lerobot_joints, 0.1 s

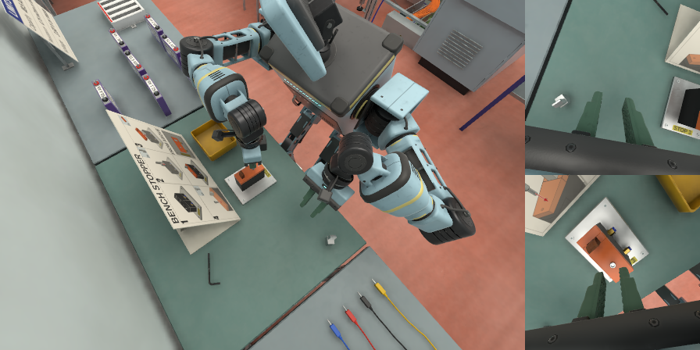R joints 139 4 -85 85 -73 97 118, 456 55 139, 0 0 -100, -57 -83 0, 20. L joints 119 63 -53 130 -93 105 62, 450 283 172, 46 -1 -89, -2 -100 1, 28. Torso joints 346. Base. Camera 671 345 810, -28 -31 -91, -73 68 -1
{"right_j1.pos": 138.7, "right_j2.pos": 3.9, "right_j3.pos": -85.2, "right_j4.pos": 85.5, "right_j5.pos": -73.1, "right_j6.pos": 96.8, "right_j7.pos": 117.8, "right_grip.pos": 18, "left_j1.pos": 119.3, "left_j2.pos": 62.6, "left_j3.pos": -53.5, "left_j4.pos": 130.4, "left_j5.pos": -93.3, "left_j6.pos": 105.2, "left_j7.pos": 62.2, "left_grip.pos": 26, "t1.pos": 346.5, "forward.pos": 0.0, "left.pos": 0.0, "turn_left.pos": 0.0}

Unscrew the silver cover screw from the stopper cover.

{"right_j1.pos": 137.8, "right_j2.pos": 4.1, "right_j3.pos": -85.8, "right_j4.pos": 86.3, "right_j5.pos": -73.8, "right_j6.pos": 96.0, "right_j7.pos": 118.2, "right_grip.pos": 15, "left_j1.pos": 119.2, "left_j2.pos": 62.6, "left_j3.pos": -53.5, "left_j4.pos": 130.4, "left_j5.pos": -93.3, "left_j6.pos": 105.2, "left_j7.pos": 62.2, "left_grip.pos": 26, "t1.pos": 346.5, "forward.pos": 0.0, "left.pos": 0.2, "turn_left.pos": 0.0}
